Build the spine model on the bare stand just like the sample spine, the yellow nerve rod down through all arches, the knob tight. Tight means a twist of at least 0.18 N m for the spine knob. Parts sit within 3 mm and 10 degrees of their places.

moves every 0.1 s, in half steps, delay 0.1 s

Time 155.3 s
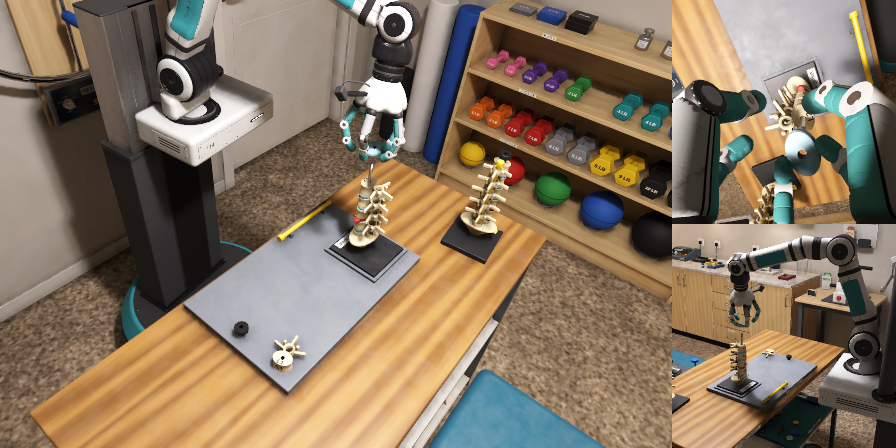C543 R527648467489597477544526586059t500463647i535489646m522530647r478530647l465488646e444564524

R496518504477514511500
R498520504483510508500
R498522502491506505500
R496520500m493498498
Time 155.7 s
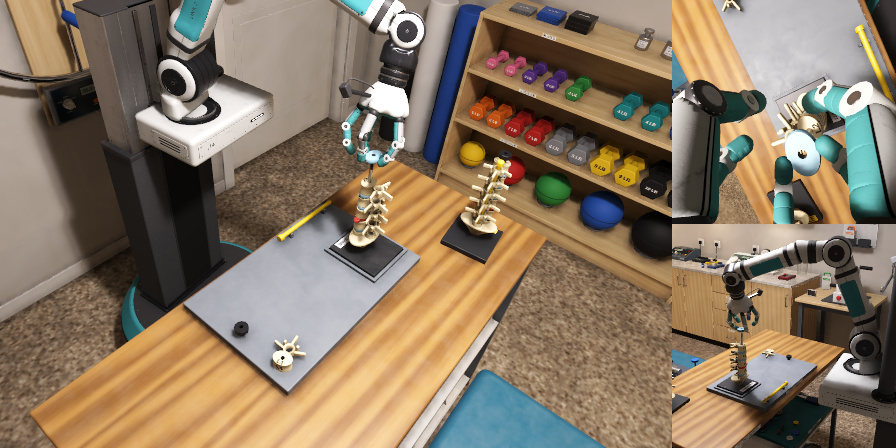C543 R527652468479591464550541576059t500463647i535489646m522531647r478530647l465488646e448565525

R496514500
R498508500
R498504500r507500498
Rm493498499
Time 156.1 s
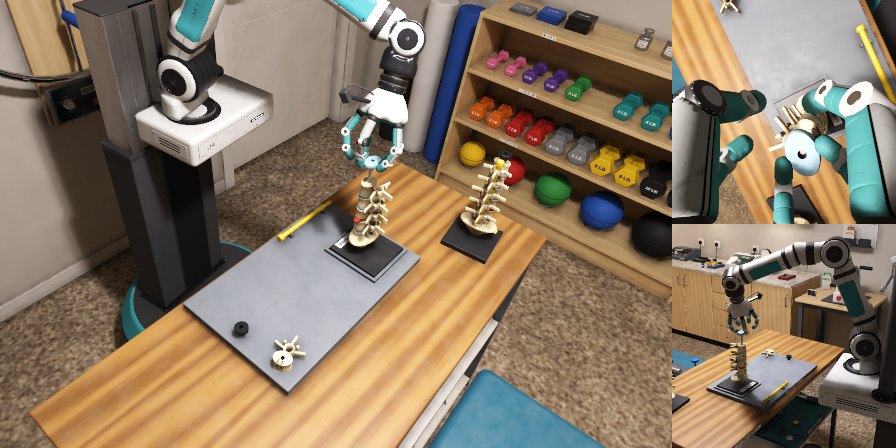C543 R527655468479591464550542576059t500463647i535489646m522530646r478530647l465488646e449566525

hold
hold
Rr507499499
hold
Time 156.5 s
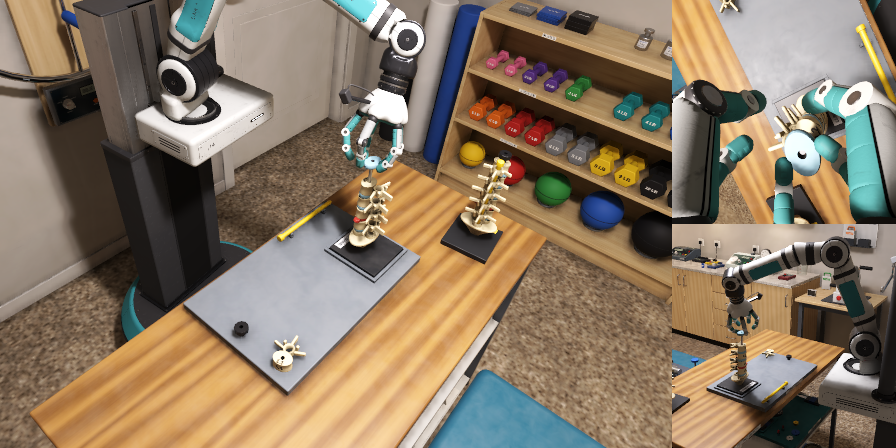C543 R527655468479591464550542576059t500463647i535489646m522530647r478530646l465488646e449566525

hold
hold
R496504500
R496512498r508498499
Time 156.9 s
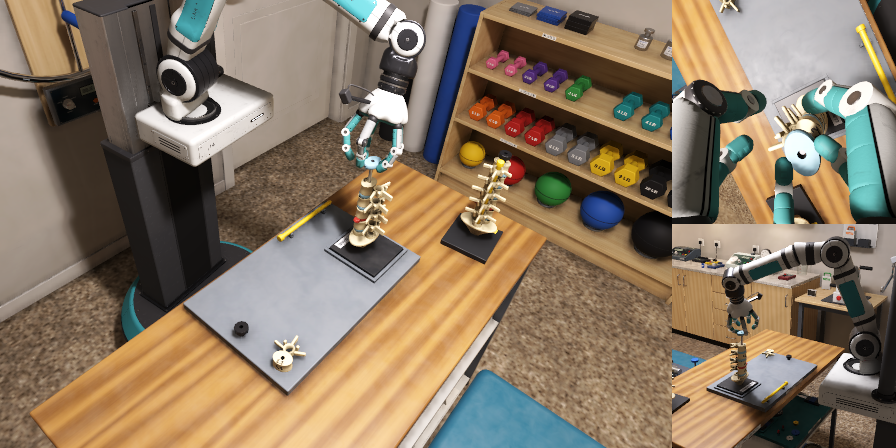C543 R527655468479591464550542576059t500463647i535489646m522530647r478531647l465488646e449566525

R496516498
R496516498
Rr508498498
R498502500m493499498
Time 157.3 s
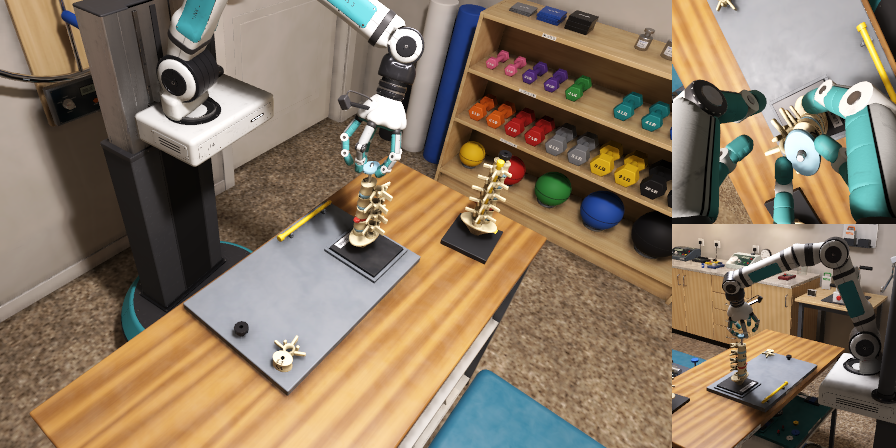C543 R526659468479591464550542576059t500463647i535489646m522530647r478530647l465488646e450566525

hold
hold
R498500498
R498512498
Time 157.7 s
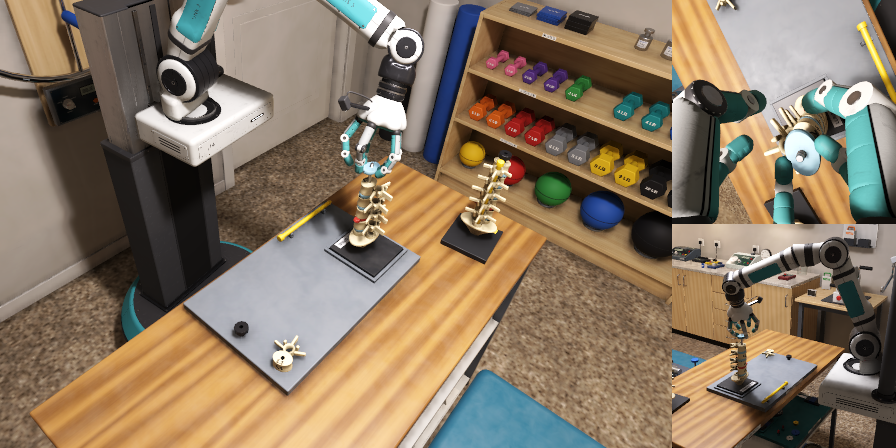C543 R527659468479591464550542576059t500463647i535489646m522530646r478530647l465488646e450566525

R496526498
R496530498
R496526500m492499499
R496520500
